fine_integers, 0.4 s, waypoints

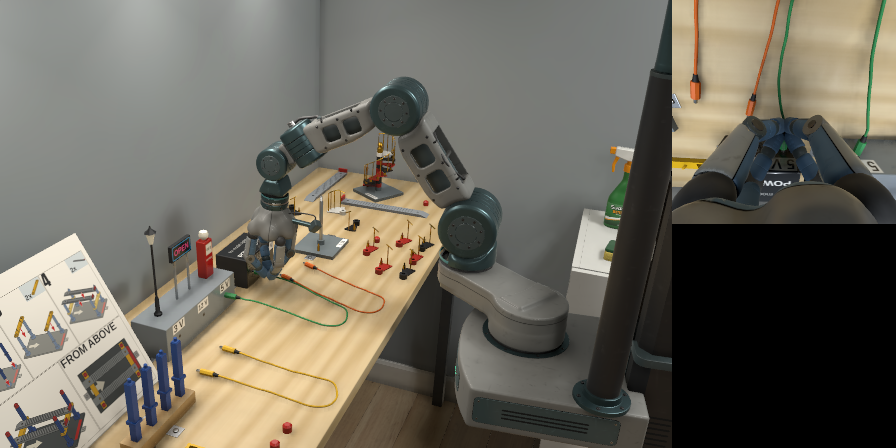R 611 -141 47, 8 -1 -100, 77 63 6, 3, tips 0 -8 159, 9 0 159, 0 14 156, -14 0 155. Base. Camera 145 1154 780, 22 -89 -41, -97 -25 2
61141,-14138,4742,13100,27716,453,304,0,-814,15923,915,0,15907,0,1389,15580,-1351,0,15538,0,0,0

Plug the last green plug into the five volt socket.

62060,-14217,5040,13176,27703,432,0,0,1949,14050,-2843,0,12936,0,-1565,13472,1515,0,13456,4,0,0
